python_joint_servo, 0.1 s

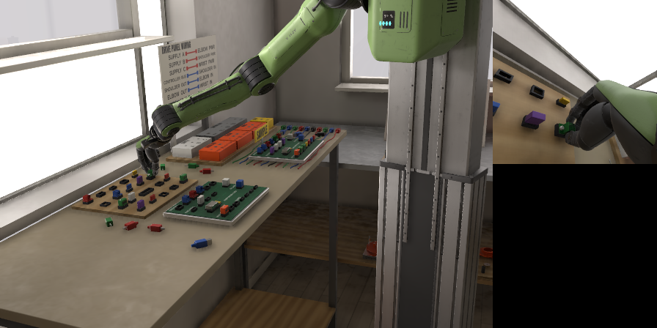R joints 5 47 59 -75 81, 321 -676 36, -23 -14 -96, -5 -99 16, 8, tips 15 34 125, 24 59 126, 7 56 126, -10 41 65. Torso joints 891. Base. Camera 1311 617 545, -70 -65 -30, -67 74 -4
arm.servo_j([0.085, 0.824, 1.034, -1.309, 1.407])
arm.gripper.move(0.008)
arm.move_thumb(0.015, 0.034, 0.125)
arm.move_index(0.024, 0.059, 0.126)
arm.move_middle(0.007, 0.056, 0.126)
arm.move_ring(-0.010, 0.041, 0.065)
torso.move(0.891)
base.move(0.000, 0.000, 0.000)

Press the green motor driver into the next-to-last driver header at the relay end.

arm.servo_j([0.067, 0.838, 1.080, -1.345, 1.416])
arm.gripper.move(0.004)
arm.move_thumb(0.015, 0.036, 0.124)
arm.move_index(0.024, 0.058, 0.125)
arm.move_middle(0.007, 0.050, 0.125)
arm.move_ring(-0.010, 0.041, 0.066)
